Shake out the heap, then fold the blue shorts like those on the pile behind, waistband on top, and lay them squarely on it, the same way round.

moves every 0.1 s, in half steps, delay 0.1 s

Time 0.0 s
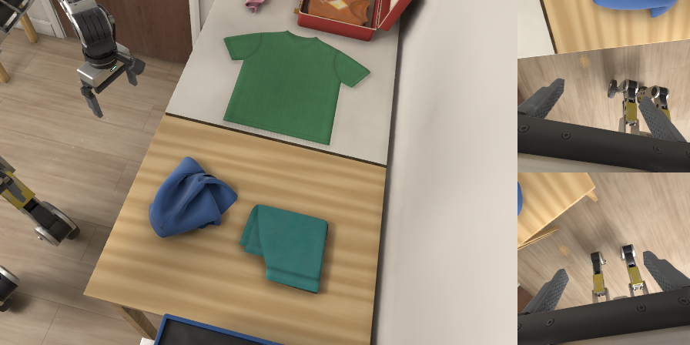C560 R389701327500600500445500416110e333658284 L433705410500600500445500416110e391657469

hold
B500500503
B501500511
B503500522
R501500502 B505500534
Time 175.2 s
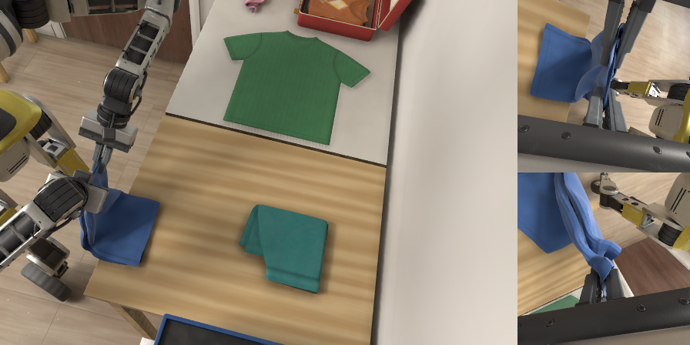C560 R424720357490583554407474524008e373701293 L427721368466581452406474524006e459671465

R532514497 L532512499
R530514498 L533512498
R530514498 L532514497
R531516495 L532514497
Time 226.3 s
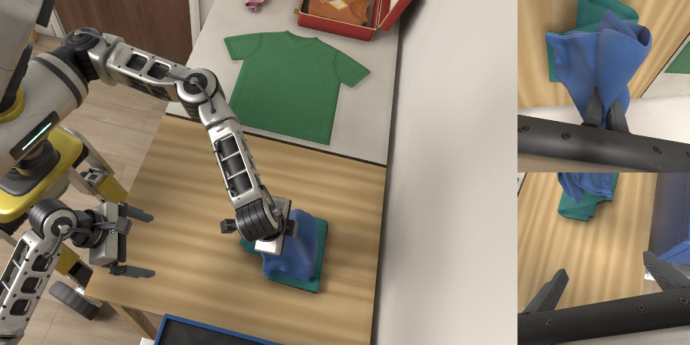C560 R462714321561579509514500401110e397701260 L533716334538586533515459590008e486667383

L476462490513498491500
L479464491513498491500
L486478495508498494500
hold
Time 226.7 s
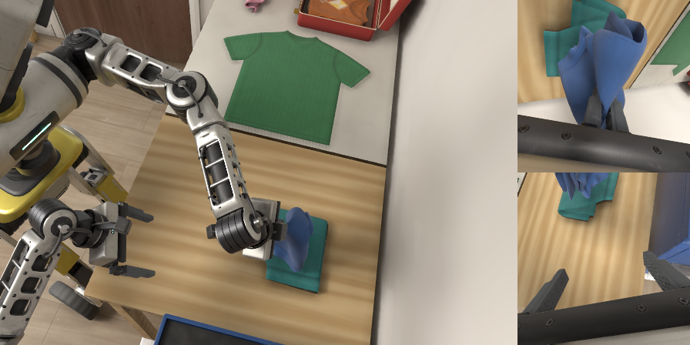C560 R462714321561579509514500401110e396701259 L529709332543581540511452587008e482664379

hold
hold
hold
hold
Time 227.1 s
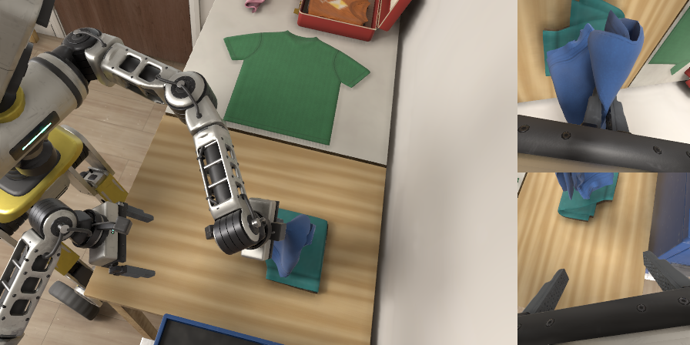C560 R462714321561579509514500401110e396701259 L529709332543581540511451587008e482664378

hold
hold
hold
hold
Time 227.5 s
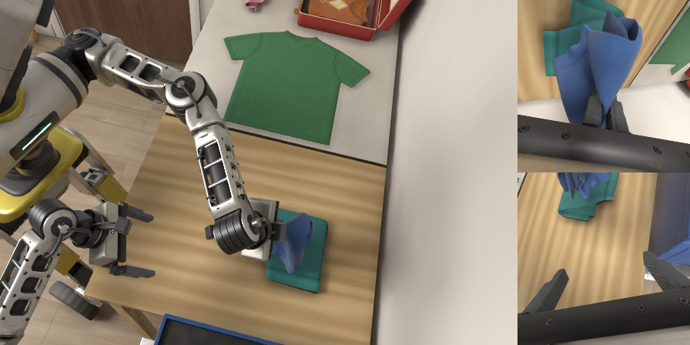C560 R462714321561579509514500401110e396701259 L529709332543581540511451587008e482664378

hold
hold
hold
hold
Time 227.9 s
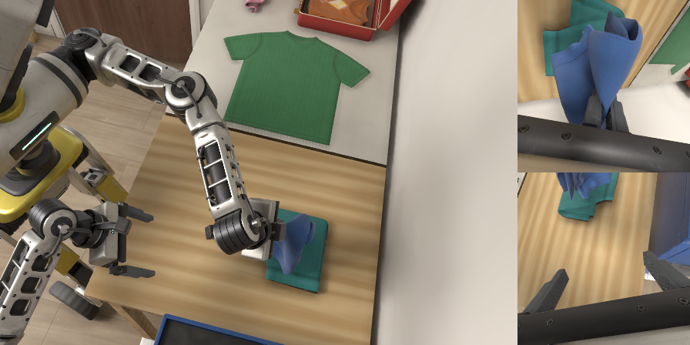C560 R462714321561579509514500401110e396701259 L529709332543581540511452587008e482664379

hold
hold
hold
hold
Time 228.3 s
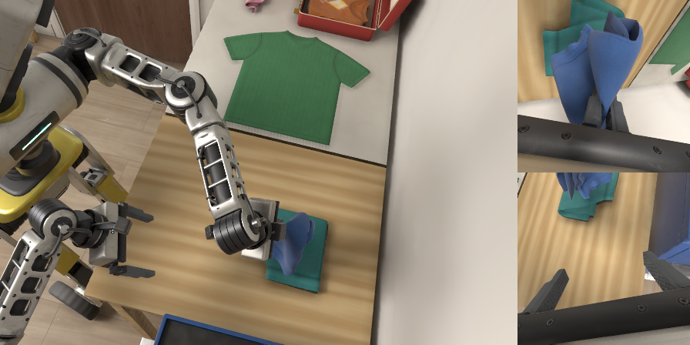C560 R462714321561579509514500401110e396701259 L529709332543581540511452587008e482664379

hold
hold
hold
hold
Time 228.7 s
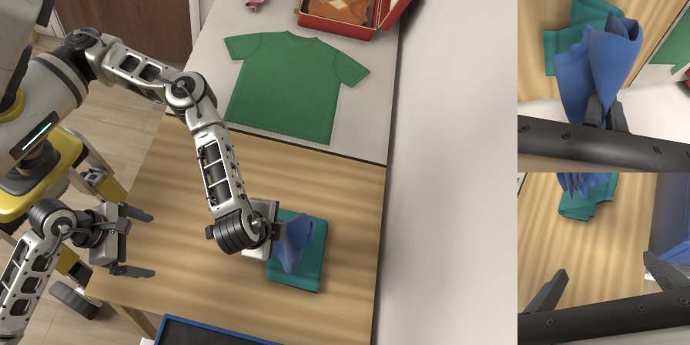C560 R462714321561579509514500401110e396701259 L529709332543581540511452587008e482664379

hold
hold
hold
hold
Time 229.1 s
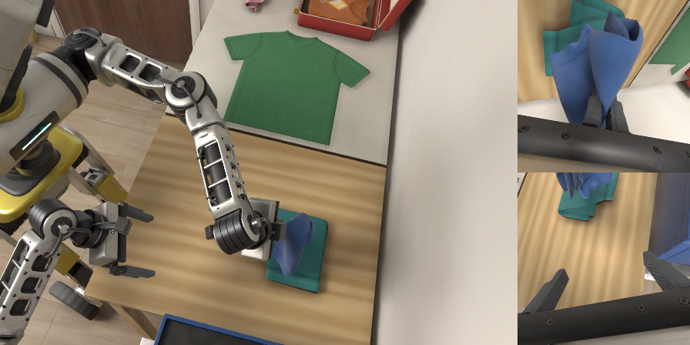C560 R462714321561579509514500401110e396701259 L529709332543581540511452587008e482664379

hold
hold
hold
hold
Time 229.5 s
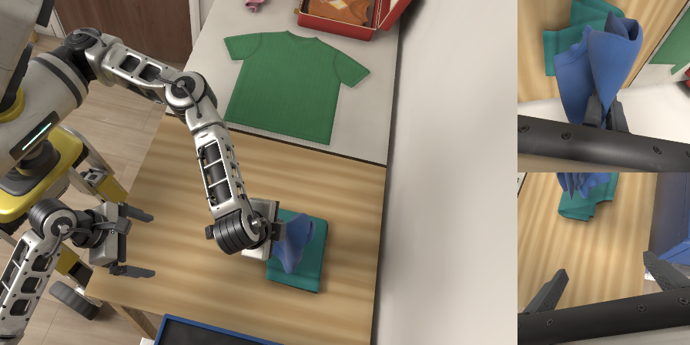C560 R462714321561579509514500401110e396701259 L529709332543581540511452587008e482664379

hold
hold
hold
hold
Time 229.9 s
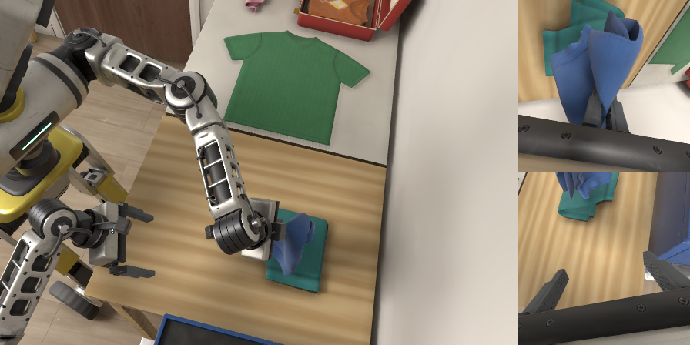C560 R462714321561579509514500401110e396701259 L529709332543581540511452587008e482664379

hold
hold
hold
hold
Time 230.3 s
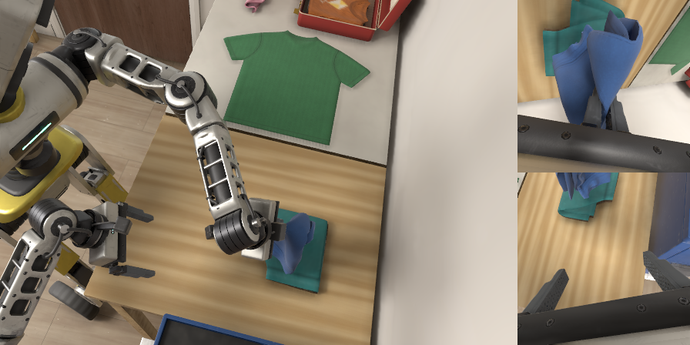C560 R462714321561579509514500401110e396701259 L529709332543581540511452587008e482664379

hold
hold
L498502480494502499500
L495504456487502499500
L492506449484504502500
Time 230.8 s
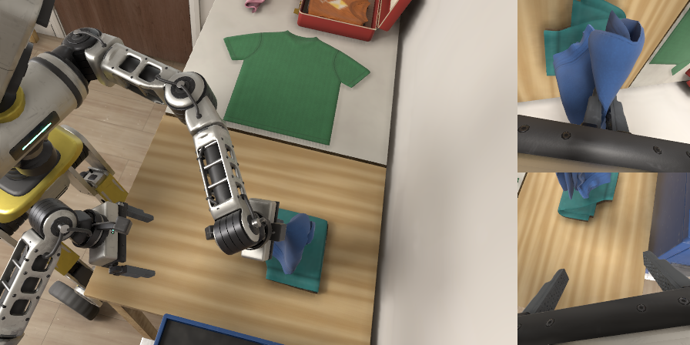C560 R463714321561579509514500401110e397701260 L529710329543582537512454588008e481665376

L494506450484504502500
L495508452483504500500
L495506449483504500500
L495506449483504500500
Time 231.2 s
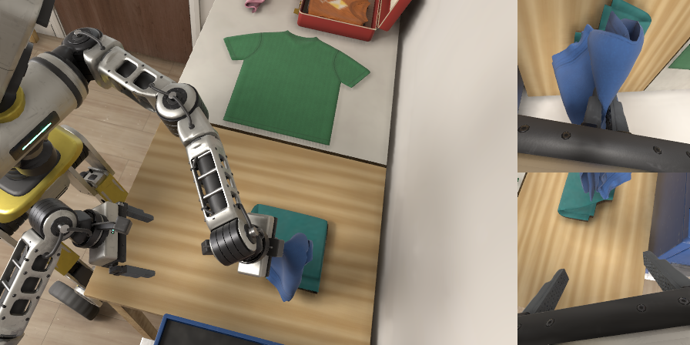C560 R462714321561579509514500401110e397701260 L527711318543587525515466593008e477667371

L493508453483504500500
L495518469486504501500
L499528488491502501500e510506510
L502534496494502502500e513506515
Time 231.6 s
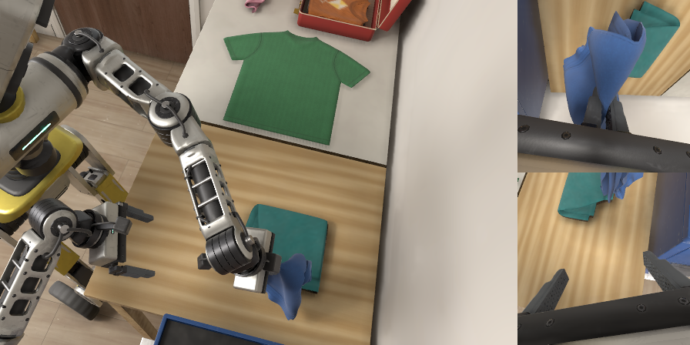C560 R462714321561579509514500401110e397701260 L526714310543589514517476596008e476669369

L500534497494502502500e515510517
L500530507
L503528518497500502500
L505524521498502504500
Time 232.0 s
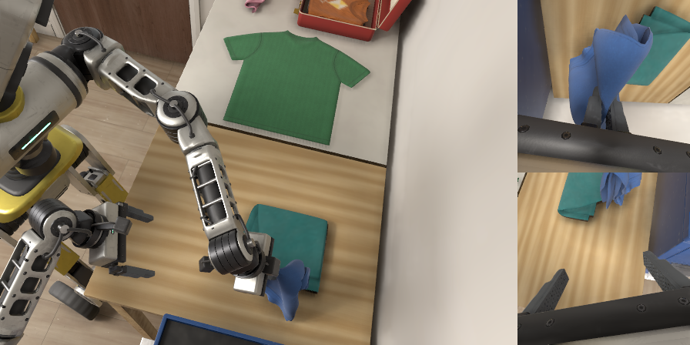C560 R462714321561579509514500401110e396701259 L527722311542590511518480596008e480671374

L505526521
L504526519500500503500
L504524522498500504500
L506522523498500504500
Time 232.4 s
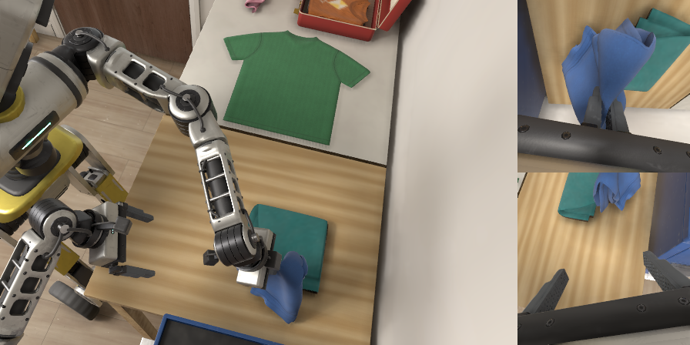C560 R462714321561579509514500401110e396701259 L528727315540591510520481596008e485673379

L509522523500500503500
L509522523501500504500
L509520523
L508520521498500504500
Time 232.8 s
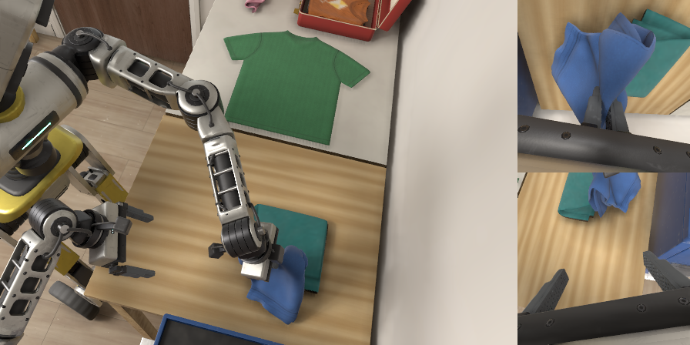C560 R462714321561579509514500401110e396701259 L530732320537592510520482596008e487675384

L511520522498500504500
L512518523498500504500
L512518521499502506500
L512516521499502506500
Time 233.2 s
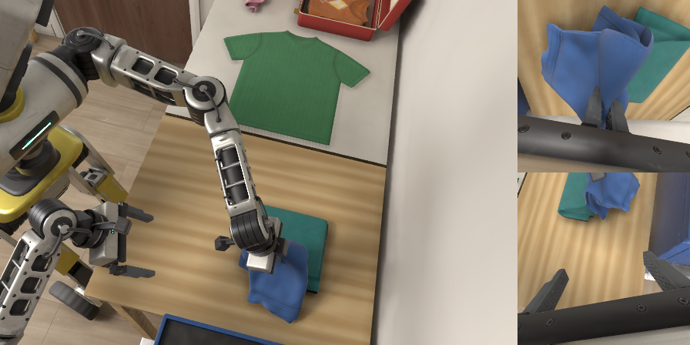C560 R462714321561579509514500401110e396701259 L532736325534594508521484596008e490677389

L514516522498500504500
Re500502500 L514516522498500504500e508500521
L512514521499500506500
L508506511
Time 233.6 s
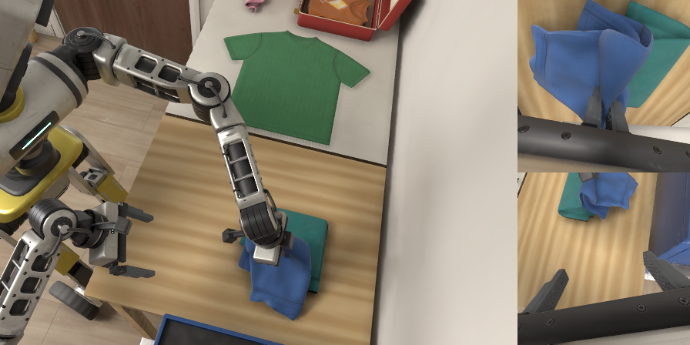C560 R462714321561579509514500401110e396701260 L535740330531595507522486596008e492678393

L502502503498500501500
hold
hold
L506506508497500502500
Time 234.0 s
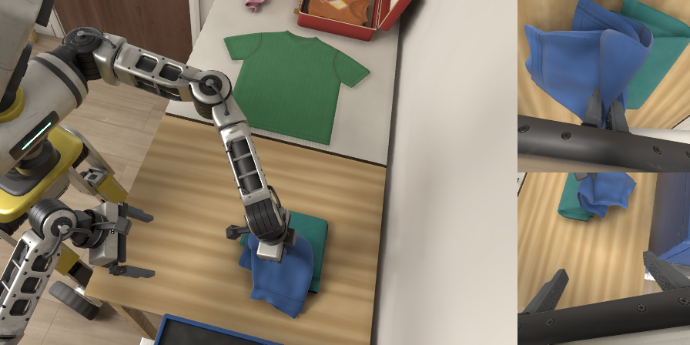C560 R462714321561579509514500401110e396701260 L535741331530595506522486597008e492678393

L511512515492502506500
L513514518489502508500
L513514518490502507500
L512512516490502507500
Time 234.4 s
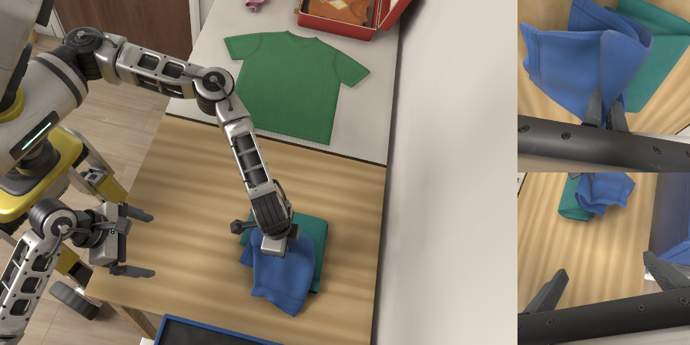C560 R462714321561579509514500401110e396701260 L538743334526597501523493597008e494680399

L513512518490500507500
L513514518490500507500
L513514518489502508500
L511510515483502507500
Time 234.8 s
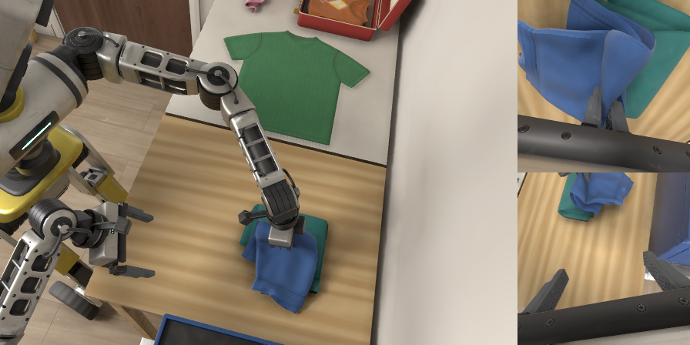C560 R462714321561579509514500401110e396701260 L540746337520598493524502597008e495682405

L509508513479500508500
L508510511477500509500
L508508511474502509500
L508508511474502509500
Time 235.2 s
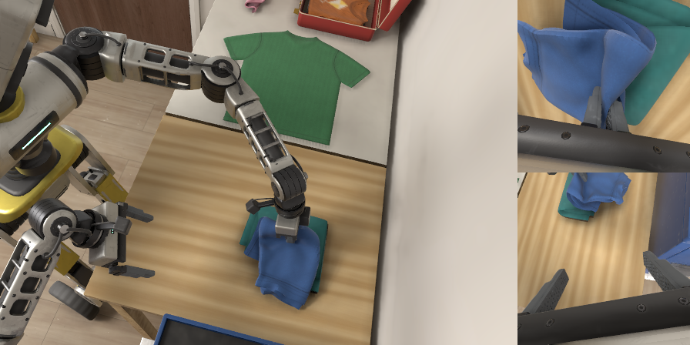C560 R462714321561579509514500401110e396701260 L542747340514596477524519595008e496686414

L509508513477502509500
L509510513477502509500
L509510513477500509500
L509508513477500509500
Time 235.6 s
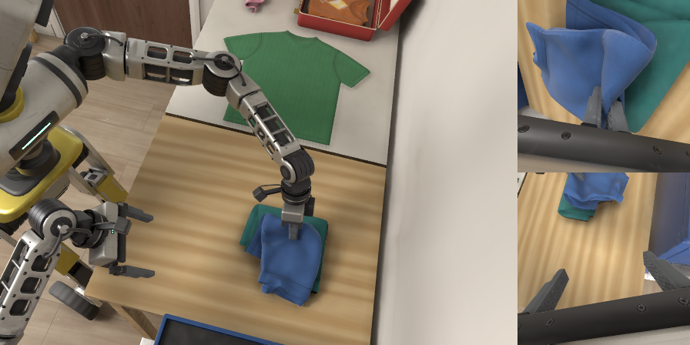C560 R462714321561579509514500401110e396701260 L544749342507591460524538589008e495691422

L509508513476500508500
L508508514477500506500
L505508514480500507500e495514524
L503510510482500506500
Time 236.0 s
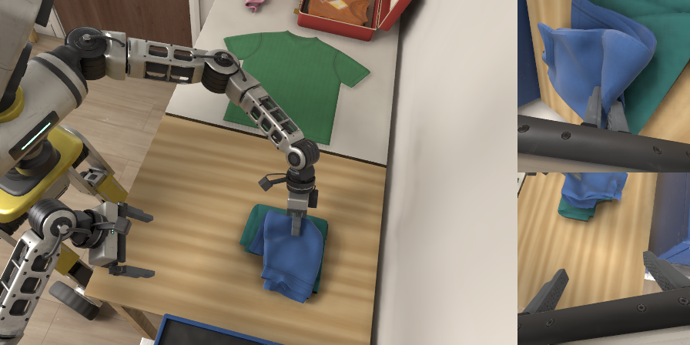C560 R462714321561579509514500401110e396701260 L545749345502583444521554581008e494695427

L503508510482500506500
L501508512480500507500
L503506510480500507500
L503506510482500506500
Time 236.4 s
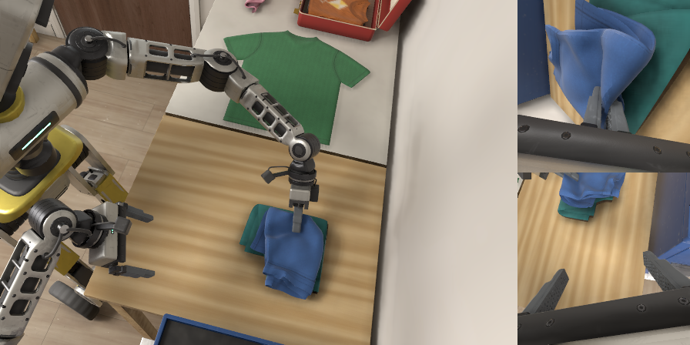C560 R462714321561579509514500401110e396701260 L546750347498573432519567572008e493699431

L503506510483500507500
L502506506489500505500
hold
hold
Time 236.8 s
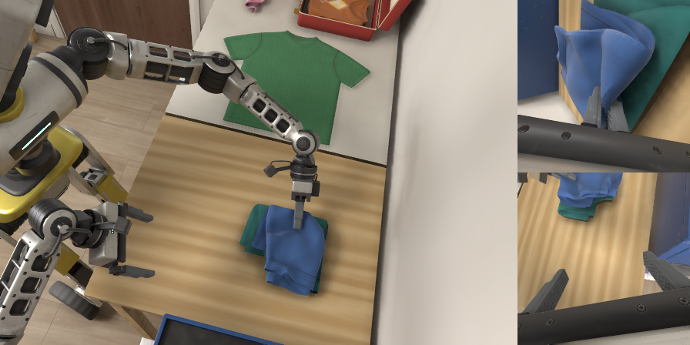C560 R462714321561579509514500401110e396701260 L546751348496566425516575564008e492702432

hold
L495498504
L490494507
L487496507
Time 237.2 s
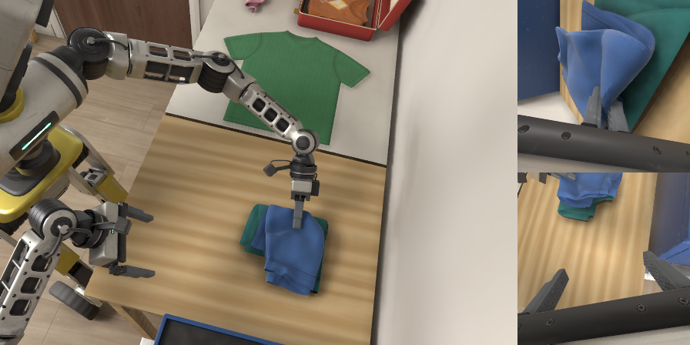C560 R462714321561579509514500401110e396701260 L545750349496566425516575565008e491702434

L486498505
L488500504
L488500504
L486500505
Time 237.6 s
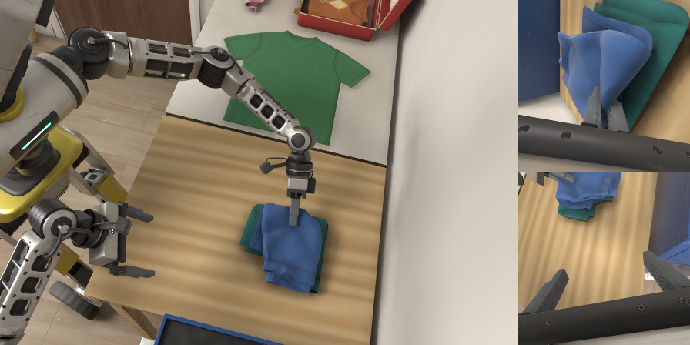C560 R462714321561579509514500401110e396701260 L543749350496566425516574565008e491702437

L486502505
L486502505
L488500504
hold
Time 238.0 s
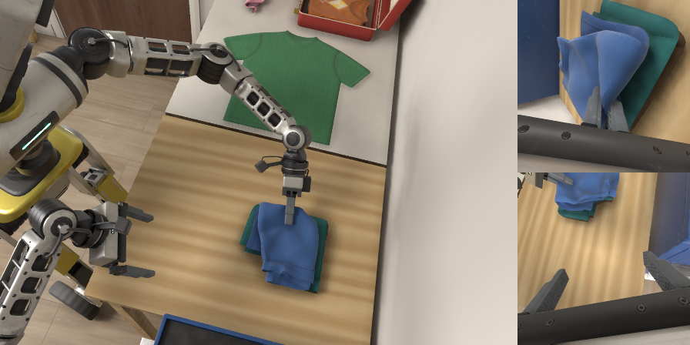C560 R462714321561579509514500401110e396701260 L540750351496566425516574565008e490702440

hold
hold
L504498499498502494500
L509496499497502490500
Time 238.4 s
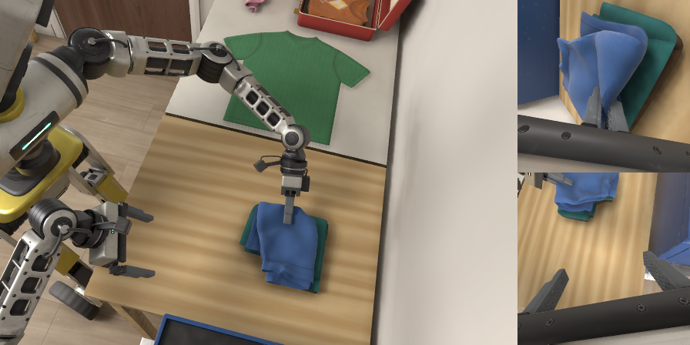C560 R462714321561579509514500401110e396701260 L540749351497566425518574564008e490702440

L513496498498500487500
L515496497497500485500
L512496496495500486500e501496504
L512496496496500488500
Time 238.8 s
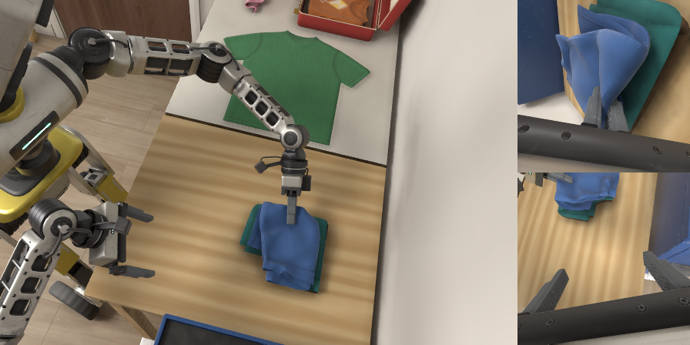C560 R462714321561579509514500401110e396701260 L543749350503564423525574563008e490702441

L509500499498500497500
L503506498500500507500
L500508500501500512500
L500508500502500513500
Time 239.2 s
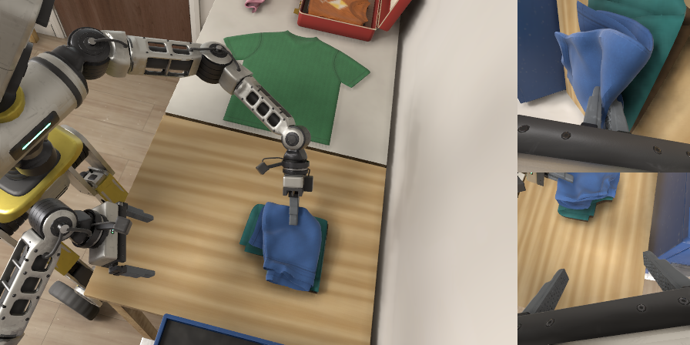C560 R462714321561579509514500401110e396701260 L544749350501564423523575562008e490702439

L500510500502500513500
L499510498501500512500
L497508500500500507500
L497508500
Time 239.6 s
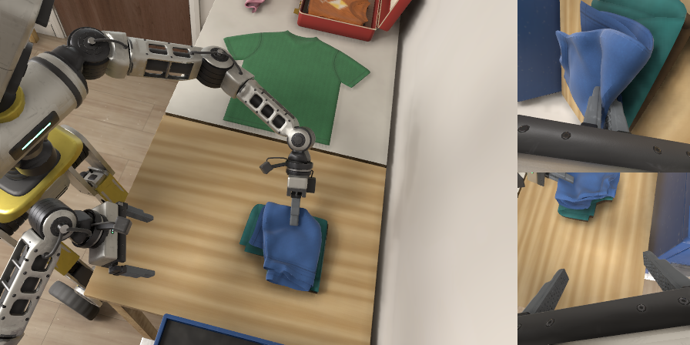C560 R462714321561579509514500401110e397701260 L544750350497564423518576563008e491702437

hold
hold
L498504497501500502505
L498502494501500502510
L498500494
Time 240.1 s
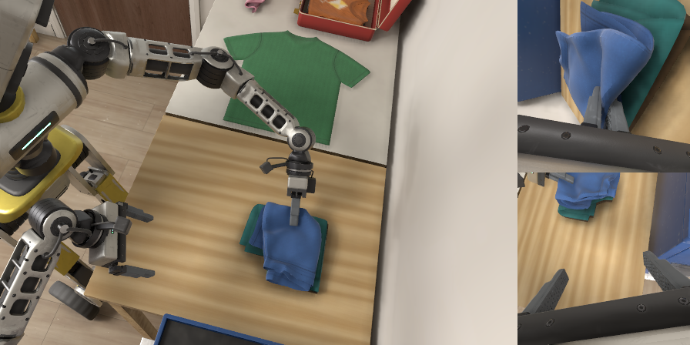C560 R462714321561579509514500401110e396701260 L544750350496564423517576563018e491702436

L498500497501500502509
L498498494
L499502496501500502510
L498500497
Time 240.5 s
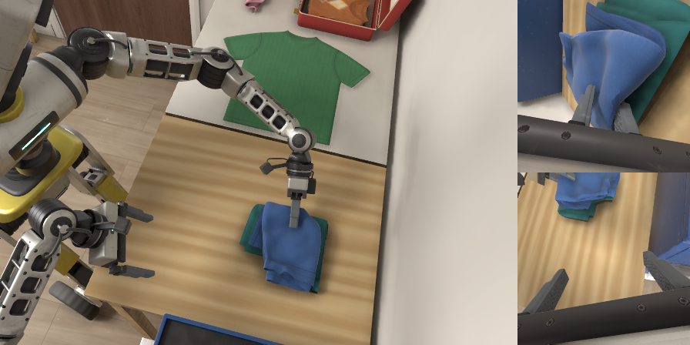C560 R462714321561579509514500401110e396701260 L544748349496564423517576563036e491702436

hold
L500506507
L502506513
L504506519
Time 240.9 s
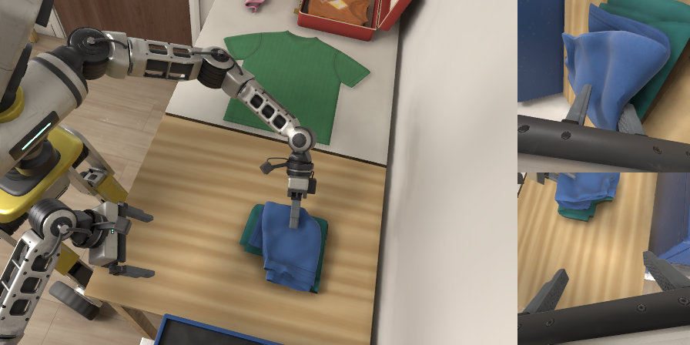C560 R462714321561579509514500401110e396701260 L544748349496564423516576563036e491702436

L505506524503500500503
L505506524
L505508524
L505508524
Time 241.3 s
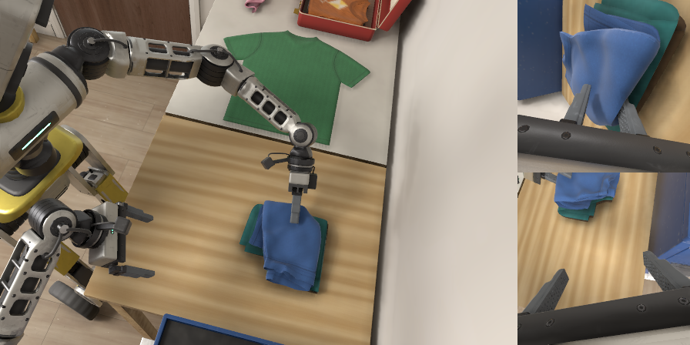C560 R462714321561579509514500401110e396701260 L545748353495564424517576563038e490702438

L506508525
L506508528
L507508530504500499503
L507506530
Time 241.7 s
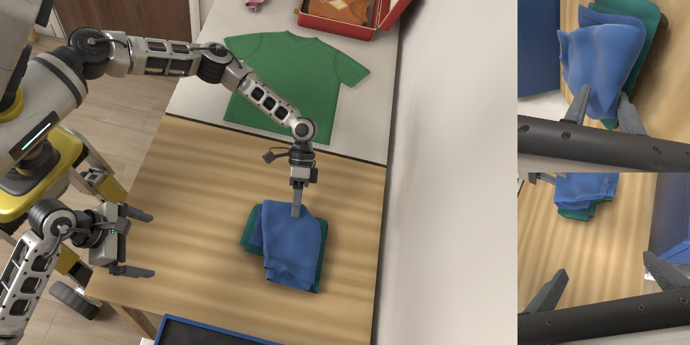C560 R462714321561579509514500401110e396701260 L546749358495565424517575564041e490701441

L506498528504500499500
L504498526
L505498524503500500500
L503500515
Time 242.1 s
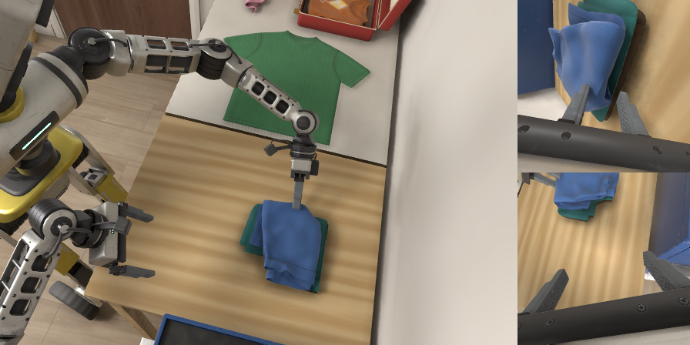C560 R462714321561579509514500401110e396701260 L547749364495567426516574566041e489701443

hold
L500500500
hold
L502498499502500499506
L508482501510500497500
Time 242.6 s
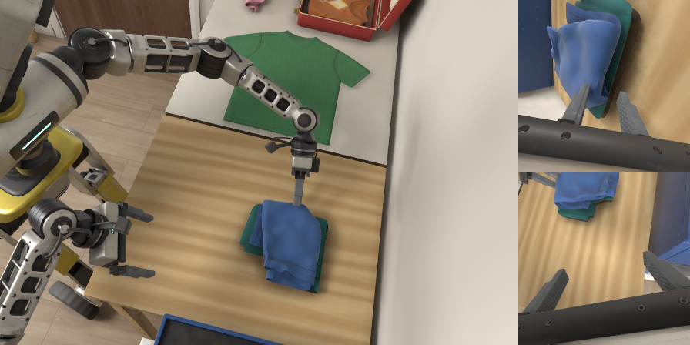C560 R462714321561579509514500401110e396701260 L547749365496568426517573566047e489700443

L516466505518500494506e514464492
L521458505523500494500
L522460506524500495507
L521460505521500495500
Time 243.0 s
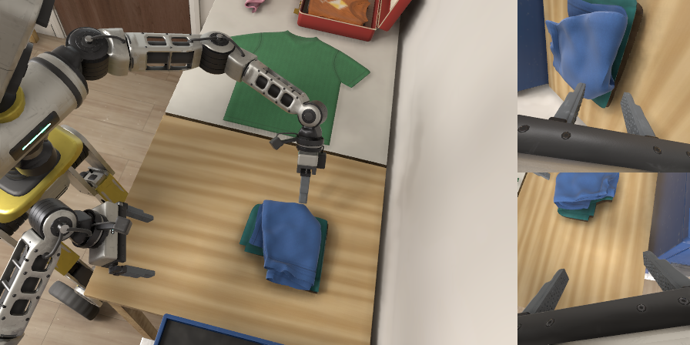C560 R462714321561579509514500401110e397701260 L551741366498578438519561577060e492693440

L521460502521500495513
L520468483524500495500
L519478464525500494514
L517482455524500492500
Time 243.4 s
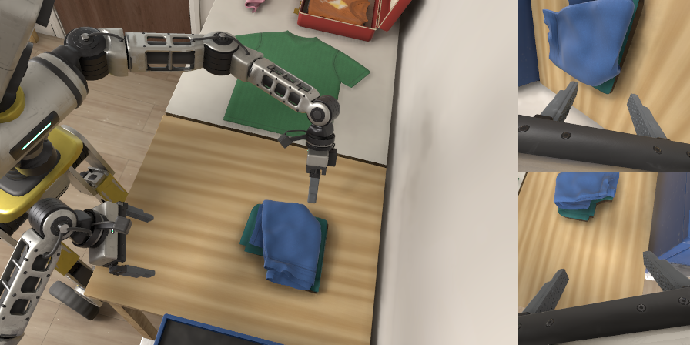C560 R462714321561579508514500401110e397701260 L556734362502588452522547586087e495686430

L518482457524500492513
L518480457524500495500
L517482458523500494500
L510488473514500495500
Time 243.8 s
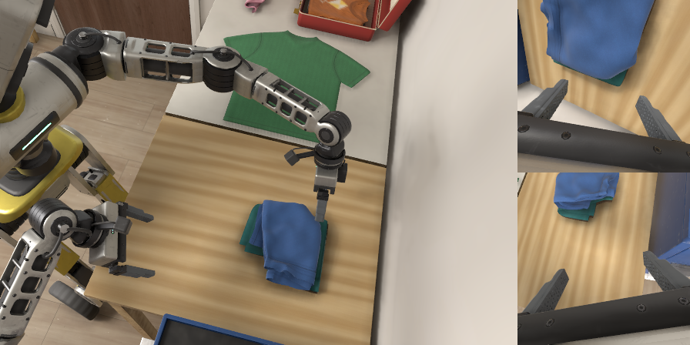C560 R462714321561579508514500401110e397701260 L559730353506595468524530592100e496680411

hold
hold
hold
L501516504491500501492
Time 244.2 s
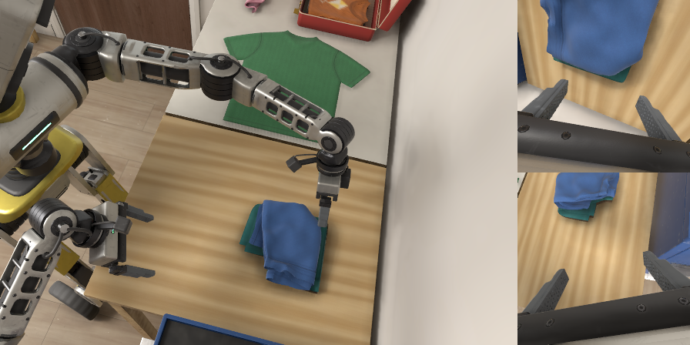C560 R462714321561579509514500401110e397701260 L560729352507595470524528593100e496679408

L501534509484500505485
L502542513479500505500
L501538509477500506493
L503536510479500505500
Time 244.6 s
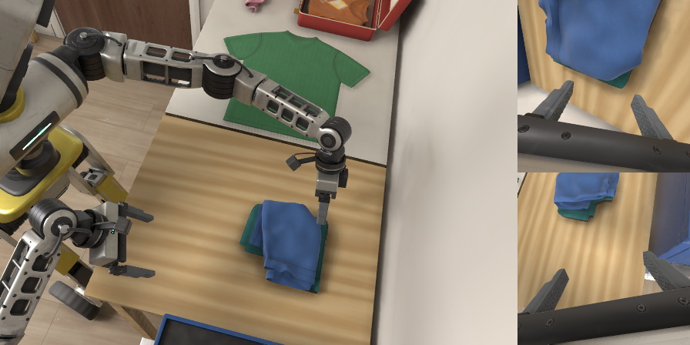C560 R462714321561579509514500401110e397701260 L560737354503590457522542588078e496686414

L503538510479500505492
L501538512479498505500
L500536510479500505500
L502522506487500502500
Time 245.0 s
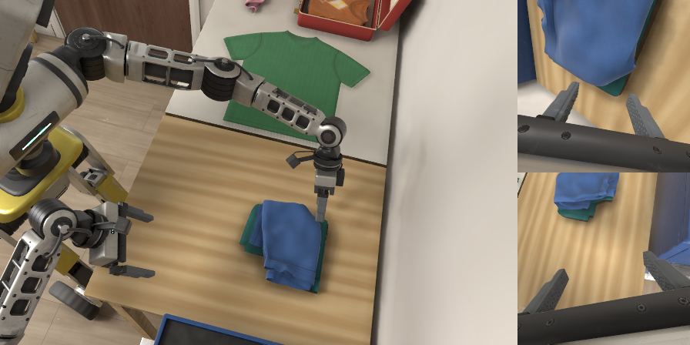C560 R462714321561579509514500401110e397701260 L560745357500582443520556581070e495693418

hold
hold
hold
L498502497503500500495
L494506492506500498489
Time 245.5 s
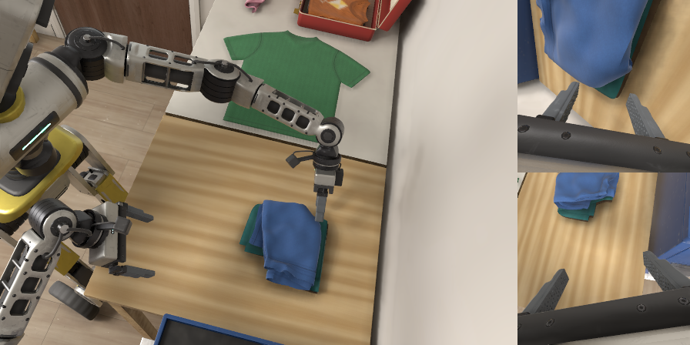C560 R462714321561579509514500401110e397701260 L561746357500581442520557580068e495694418

L493508490508500497500
L493508493509500499495e502492499
L494506492507500500500
L494506492506500498500
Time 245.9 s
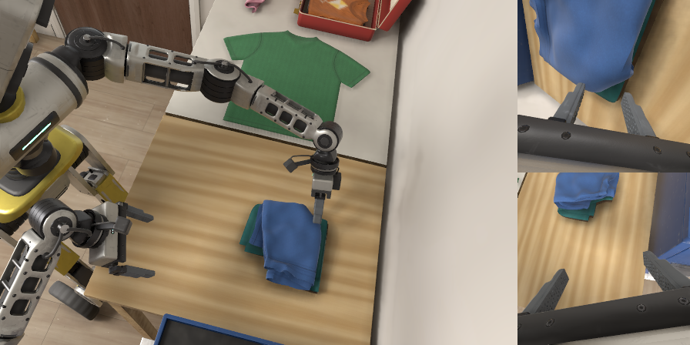C560 R463714321561579509514500401110e396701260 L559747355501585447521552583054e495693417

L496514495
L499518498
L499518498
L499516498500500500493
